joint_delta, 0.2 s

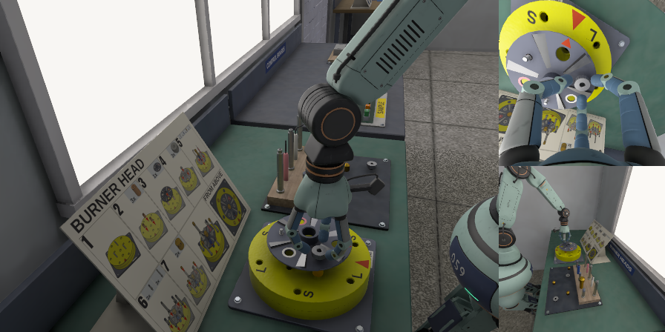R joints -5 13 119 -1 40 -56, 394 32 975, 0 0 -100, 47 88 0, 33, tips 0 -25 147, 21 12 147, -22 12 146. Torso joints 282. Base. Camera 542 529 1448, -5 -86 -51, -99 9 -5

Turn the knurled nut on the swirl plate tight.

R501500500503500200499t500501500i500500500m501500500 B500500500
